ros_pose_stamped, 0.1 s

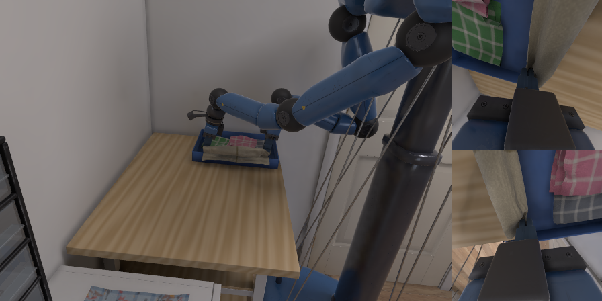R 279 -248 63, 13 -3 -99, -8 -100 2, 2. L 520 -264 62, 18 -20 -96, 10 98 -19, 2. Base. Camera 480 828 583, -3 -90 -44, -100 0 6
right_pose: {position: {x: 0.2785, y: -0.2483, z: 0.0625}, orientation: {x: 0.997, y: -0.037, z: 0.064, w: 0.012}}
right_gripper: {position: 0.0022}
left_pose: {position: {x: 0.5199, y: -0.2643, z: 0.0616}, orientation: {x: 0.039, y: 0.990, z: -0.099, w: 0.097}}
left_gripper: {position: 0.0019}
base: {forward: 0.0000, left: 0.0000, turn_left: 0.000}

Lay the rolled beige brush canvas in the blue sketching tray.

right_pose: {position: {x: 0.2774, y: -0.2532, z: 0.0582}, orientation: {x: 0.997, y: -0.038, z: 0.062, w: 0.014}}
right_gripper: {position: 0.0000}
left_pose: {position: {x: 0.5184, y: -0.2701, z: 0.0572}, orientation: {x: 0.039, y: 0.989, z: -0.104, w: 0.100}}
left_gripper: {position: 0.0000}
base: {forward: -0.0001, left: 0.0000, turn_left: 0.000}
